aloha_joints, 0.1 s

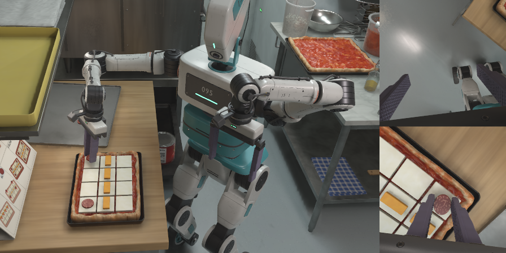R joints 85 52 -79 105 81 -95 66, 485 -260 68, 13 -4 -99, -25 -97 1, 32. L joints -25 135 48 94 132 -98 36, 407 287 303, 0 0 -100, 0 -100 0, 128. Torso joints 326. Base. Camera 1241 739 1114, -65 -48 -59, -63 77 7
[-0.433, 2.364, 0.843, 1.646, 2.298, -1.718, 0.631, 1.00, 1.477, 0.911, -1.375, 1.836, 1.420, -1.654, 1.154, 0.25, 0.326, 0.000, 0.000, 0.000]

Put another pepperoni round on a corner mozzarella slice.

[-0.433, 2.363, 0.843, 1.646, 2.299, -1.718, 0.631, 1.00, 1.468, 0.903, -1.377, 1.833, 1.412, -1.642, 1.153, 0.24, 0.326, 0.000, 0.000, 0.000]
